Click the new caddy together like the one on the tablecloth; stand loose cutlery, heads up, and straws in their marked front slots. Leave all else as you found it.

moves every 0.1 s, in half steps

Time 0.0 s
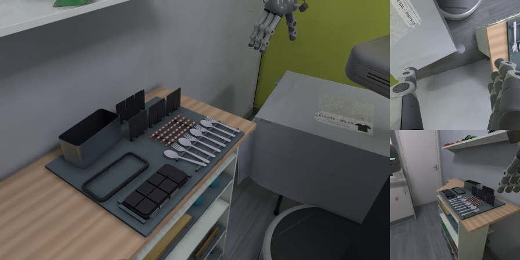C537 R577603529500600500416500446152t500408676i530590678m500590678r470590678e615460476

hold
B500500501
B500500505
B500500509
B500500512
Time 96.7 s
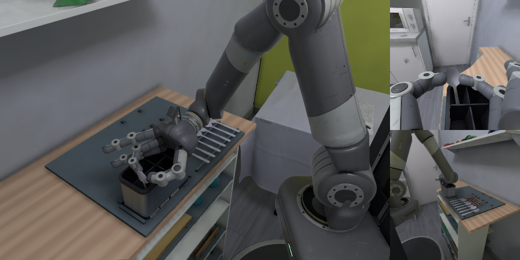C537 R472628376441525423422504562023t500473658i530610668m500519660r470612667e546531383

R526482535502506476500i500516489m500511499r500516489
R533478551503510466500i500513490m500507500
R537476565505516460500m500502500r500509492
R536478572507520457500r500505496
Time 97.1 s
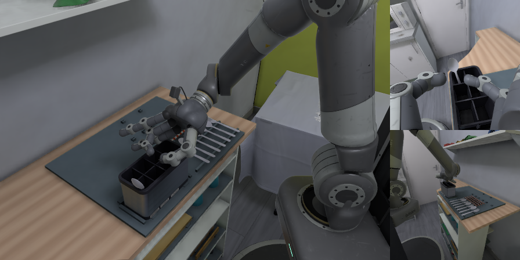C537 R479624388442542430432523570033t500471658i530624658m500527660r470622660e559526380

R534480575509522455500m500499500r500505496
R530480577509522455500r500502498
R530480580509522455500
R530484580512522455500
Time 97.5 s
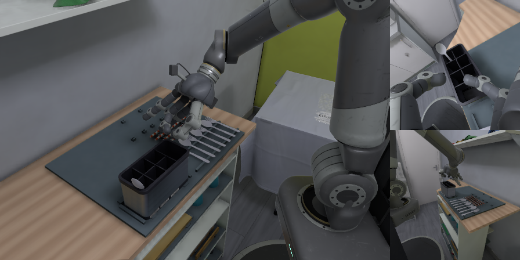C537 R487620406450565443456538582032t500471658i530625657m500527660r470622659e571524378

R529492574512522455500r500503497
R528500570510522456500
R523514566512526458500
R522530560515530460500
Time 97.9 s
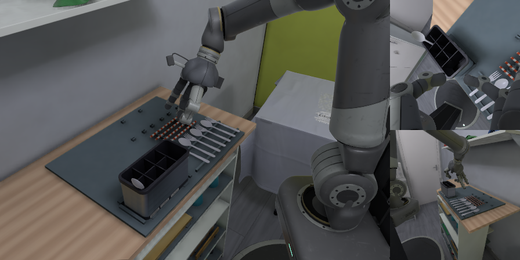C537 R493622422464583458487540591032t500471658i530625657m500527660r470622659e571524378

R520544554518532466500
R517556548520534470500
R518564544520536470500
R517570543520536467500
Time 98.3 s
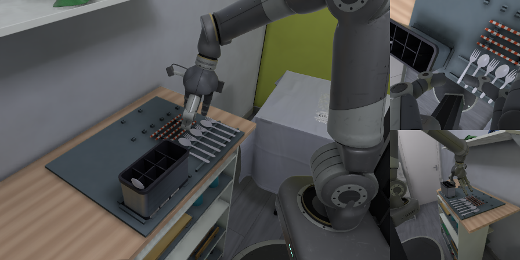C537 R498635434477595478520527594032t500471658i530625657m500527660r470622659e567524378

R515572541521536468500
R514572540521534468500
R511570530522534471500e428518487
R506568521521532475500
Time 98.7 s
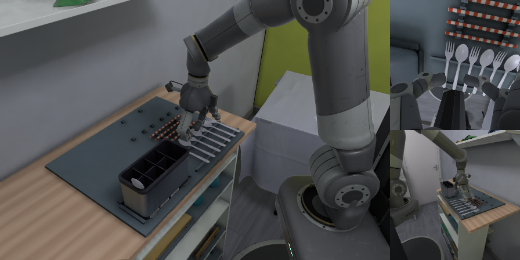C537 R501650442496600496549505587032t500471658i530625657m500527660r470622659e554527377

R505552509517524483500
R503534503513514490500
R500516500507506495500
hold
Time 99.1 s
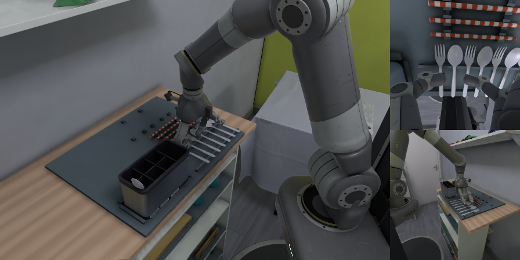C537 R501656443503600504557495582032t500471658i530625657m500527660r470622659e545530374

hold
hold
hold
hold
R503506500t500505500m500495500r500502498
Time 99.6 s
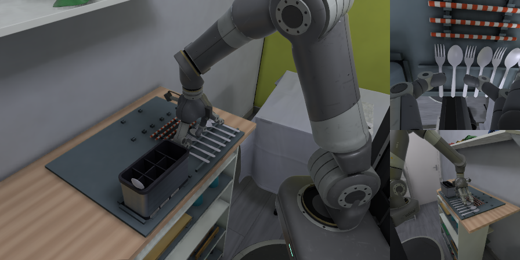C537 R501657443503600504557495582032t500471658i530625657m500526660r470622659e545530374

R503510500
R502512501m500495500
R500512500t500503500m500495500
R500512500t500503500m500495500
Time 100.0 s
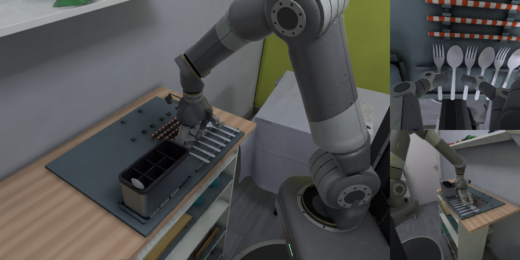C537 R502659443503600504557495582021t500476658i530625657m500520660r470621660e544531375

R500512500502500501500m500495500
R500516500t500504499m500495500
R500516500t500504499m500495500
R500512500t500504499m500495500
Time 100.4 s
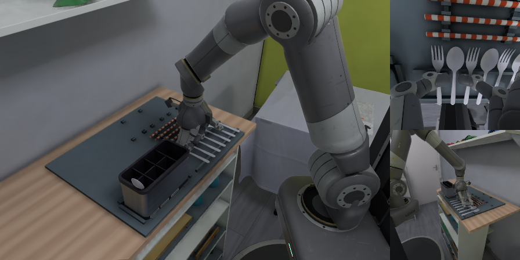C537 R502663444503600504557495582011t500480657i530625657m500514660r470621660e542532375

R500506500t500504500m500495500
Rt500503501m500495500
Rt500503501m500495500
Rt500504501m500496500
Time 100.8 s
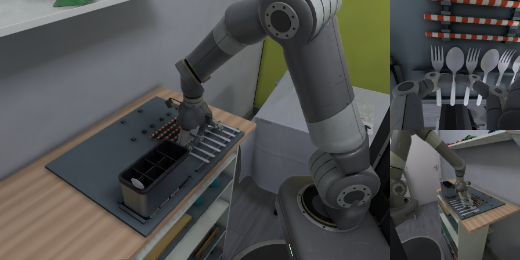C537 R502663444502600504557495582002t500484658i530625657m500509660r470621660e541532375

Rt500504500m500497500
R501494498t500499500m500499500
R501484498t500500499i500499501m500496497r500502498
R500466500t500502498i500496504m500493496r500499501
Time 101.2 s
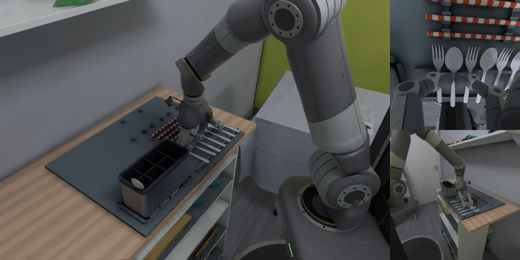C537 R502660443503600504557495582000t500484658i530625657m500508660r470621660e543532375

R500456500t500504497i500491507m500492495r500495504
R500470500i500491507m500493496r500492506
Rt500505497i500492506r500491506
Ri500492506r500492506
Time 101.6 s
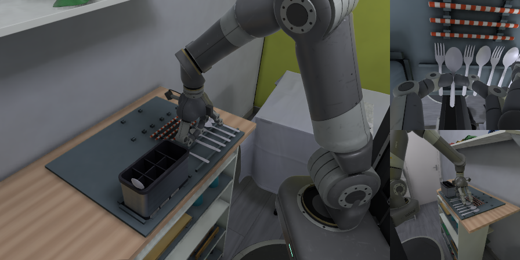C537 R502655443503600504557495582000t500484658i530615665m500508660r470612667e547530374

R500500500i500492505m500492496r500492505
R500498500i500492505r500492505
R501492498496494505500i500492505r500496503
R501482498492488509500i500492505r500495503
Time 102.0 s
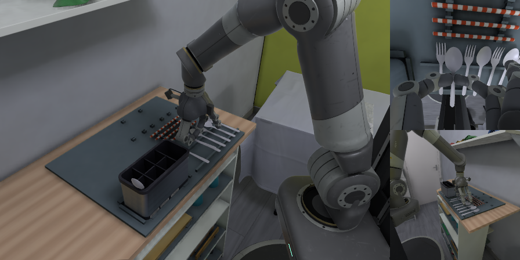C537 R502654443500600503555498584000t500484658i530605671m500508660r470606672e548529375

R501470496486478517500i500492505r500497502
R499462492481470523500r500502499
R502460491478466526500
R502460488477464528500
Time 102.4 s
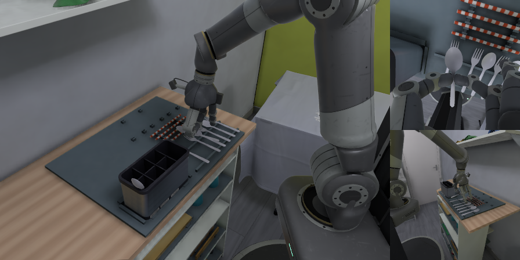C537 R502646441484598487532518593000t500484658i530598675m500508660r470604673e557527379

R497462485475464526500
R497462482477466528500
R493458471480468530500
R490452455485468534500
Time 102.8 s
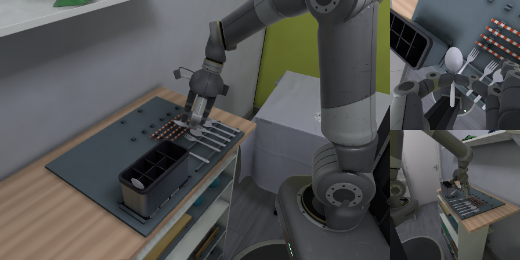C537 R500636435469589466501536593000t500484658i530598675m500508660r470606672e561526383

R485450440489470535500
R481452429490472536500
R479456422492472538500
R476460417492472538500
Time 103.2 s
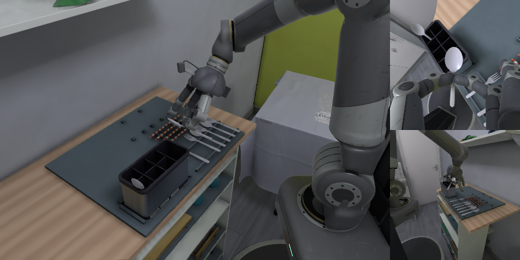C537 R495625419455576453470537588000t500484658i530598676m500508660r470606672e571524380

R474462416492474538500
R474462416492474538500
R473466417490472536500
R467472421492472538500
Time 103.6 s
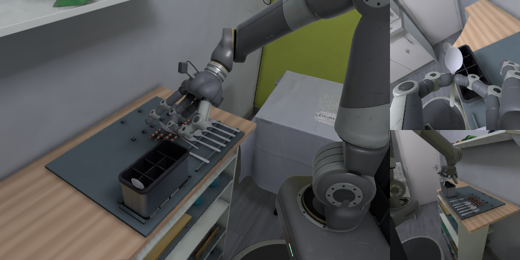C537 R489617400447558438443529577000t500484658i530598676m500508660r470606672e577523377

R462478424496474539500
R459484424499478541500
R455492429504480542500
R450500435507482545500
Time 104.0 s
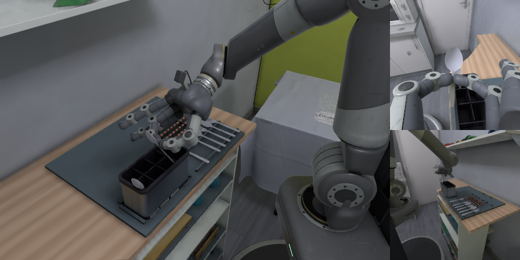C537 R479613383442542430424506565000t500484658i530598676m500508660r470606672e575523377

R451510441508482543500
R454520449508484538500
R467534467505490525500
R482546487501496514500
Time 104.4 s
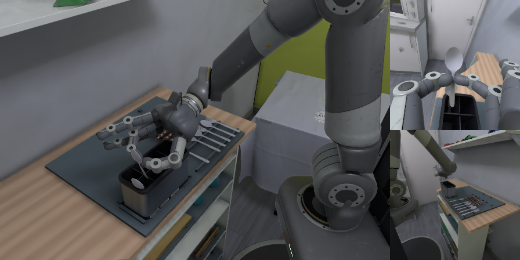C537 R470618374441531425419483557000t500484658i530598676m500508660r470606672e563525378

R493554502
R496558507
R499554507
R499544507
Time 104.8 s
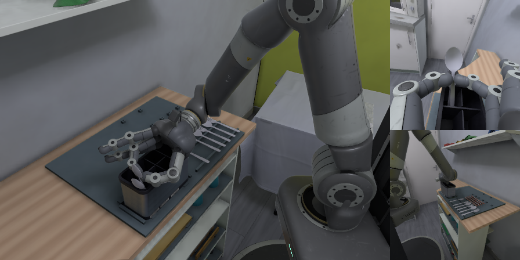C537 R470630375441530425420482557000t500484658i530598676m500508660r470606672e550529382

R501528506
R502516504
R502508501
hold
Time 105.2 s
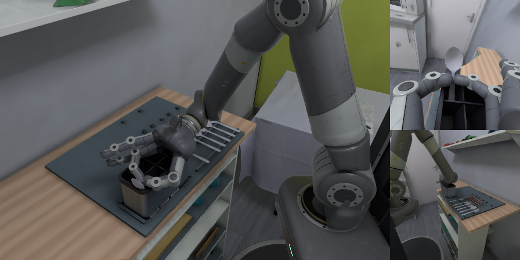C537 R470633376440530425420482557000t500484658i530598676m500508660r470606672e546531384

hold
hold
R502498501t500503498m500496498r500501499
R503498503t500501500m500499500r500501500
R509494511501502493500t500498500m500502500
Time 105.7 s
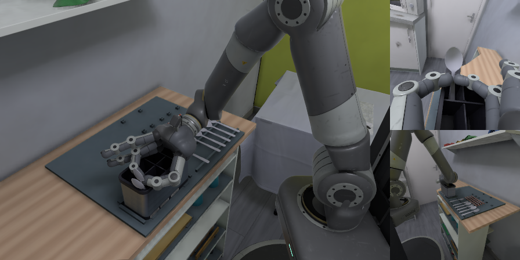C537 R470633376441530425420483557000t500484658i530598676m500508660r470605672e546531384

R515488520500506484500t500497500m500503500
R526480535499510473500t500495500m500505500
R534478549498514465500t500489501i500513492m500513500r500509494
R538478563501520459500t500493500i500515491m500512500r500513490
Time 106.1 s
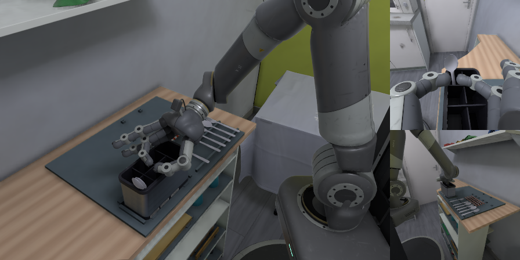C537 R477629386442543431424502565015t500478658i530604673m500516660r470610669e556527381

R539484572503524456500t500496500i500515490r500512491
R538486573506526455500i500513490r500510492
R534488575507526454500i500512491r500510492
R534490575507526454500i500510492
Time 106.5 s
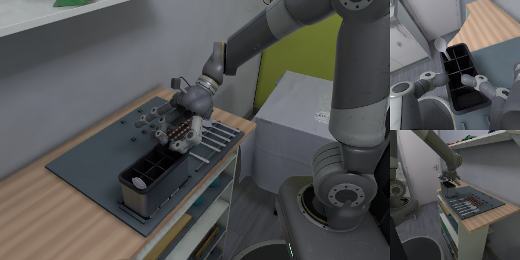C537 R485627402448565444443523579023t500476658i530620661m500522660r470622660e569524379

R534492575506526455500
R534498575506526455500
R534504575506528455500
R532514574509530458500i500501499
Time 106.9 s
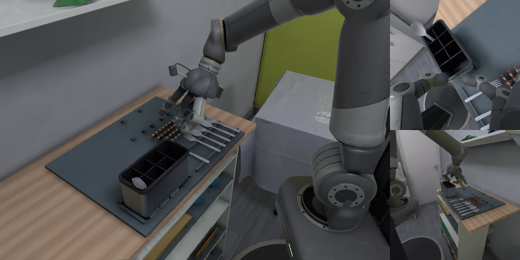C537 R493627420462582457471534590023t500476658i530624658m500522660r470624657e571524379

R533522572512534463500
R535534574515536466500
R535544574516538469500
R532550571517540470500
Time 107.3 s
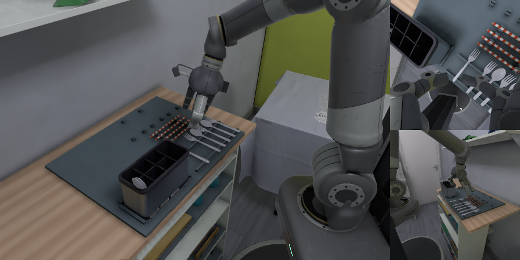C537 R501635437474593475507527596023t500476658i530625657m500522660r470624657e567524380

R532552571517540470500e455510501
R533554569517538470500
R530556567518538469500
R525558557520540473500
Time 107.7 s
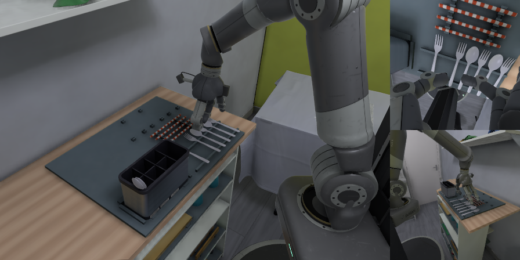C537 R509647452491599493540510591023t500476658i530625657m500522660r470625657e555528381

R518558541521536475500
R510546522517528480500
R504532508512518489500
R502518501507508495500
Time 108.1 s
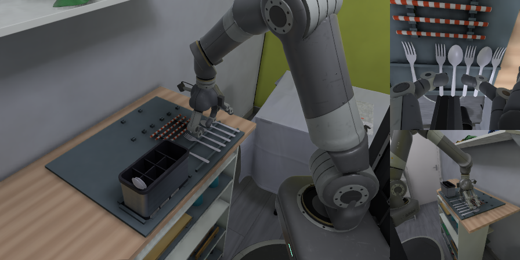C537 R511656457503600503557496582023t500476658i530625657m500522660r470625657e543532380

hold
hold
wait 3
R500500497
hold
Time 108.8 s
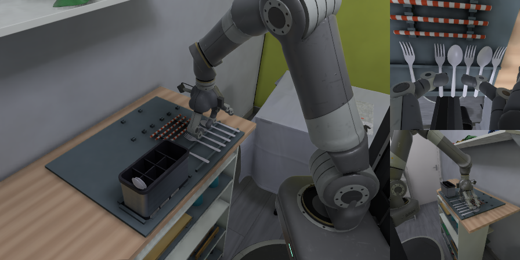C537 R511656457503600504557495582023t500476658i530625657m500522660r470625657e543532379

hold
hold
R500514503t500505500m500495500
R500528503
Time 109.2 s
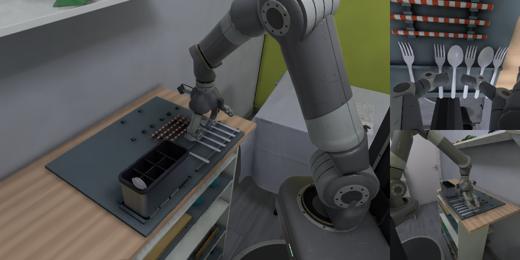C537 R511659457503600504557495582020t500477658i530625657m500520660r470625657e542533380

R502530501t500505500m500495500
R502522501502500501500t500504500m500495500
R500514500t500503500m500495500
R500508500t500503500m500495500
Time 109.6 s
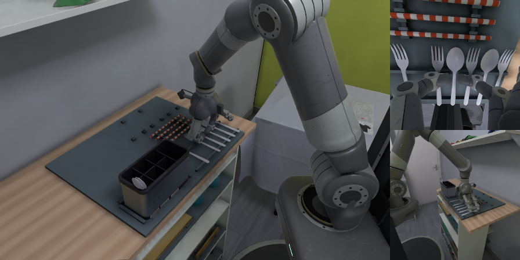C537 R511663457503600504557495582009t500482658i530625657m500514660r470625657e539534381

Rt500503500m500494500
Rt500503500m500495499
Rt500504500m500494499
Rm500496500
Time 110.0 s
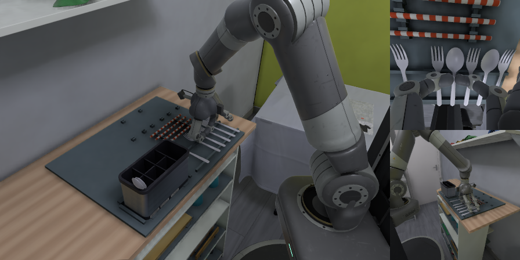C537 R511663457502600504557495582000t500486658i530625657m500509660r470625657e539534381

R501494498t500499500m500499500
R501484498t500500499i500498502m500496497r500498501
R500466500t500502498i500493506m500494495r500495504
R500456500t500504497m500493495r500493506
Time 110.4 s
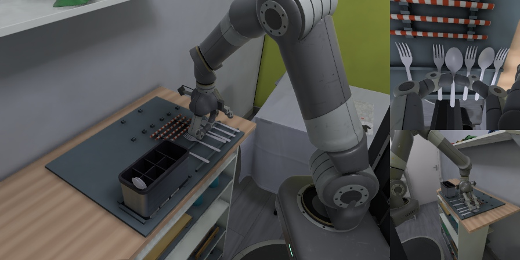C537 R511658457503600505557495582000t500485658i530621660m500508659r470621660e541533380

R500470500i500492506m500494496r500492506
Rt500506497i500492506m500493497r500492506
Ri500492506r500492506
Ri500492505r500492505
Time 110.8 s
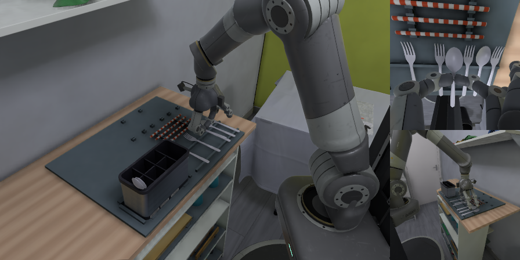C537 R511655457503600505557495582000t500485658i530612667m500508660r470612667e543532379

R501498498t500505497i500492505r500492505
R501492498496494505500i500492505r500492505
R500482497491486511500i500492505m500492495r500492505
R501470496485478518500i500492505r500492505
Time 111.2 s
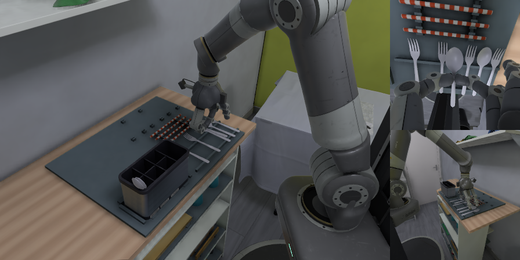C537 R511652456497600500551502586000t500485658i530602673m500509660r470603673e547531380

R499462492479470525500
R501460490475466526500
R499462486475464526500
R496462483477464528500
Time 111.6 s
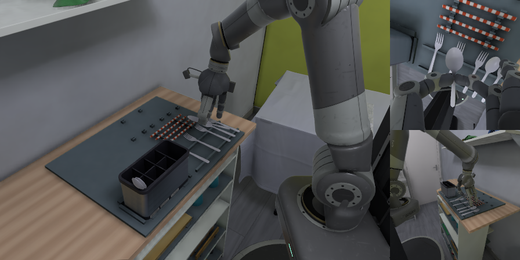C537 R510644453480596480524525594000t500485658i530598675m500509660r470598675e554529386

R494462479478466529500
R489460467481468529500
R484458453486472530500
R479458438490476531500
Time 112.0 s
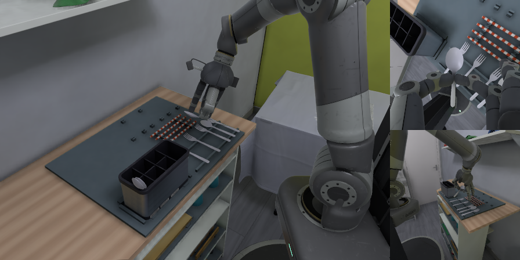C537 R507634444466586463494538592000t500485658i530598676m500509660r470598675e559528389

R475460424492478532500
R470464415492478532500
R468466413493478530500
R467468412493478530500
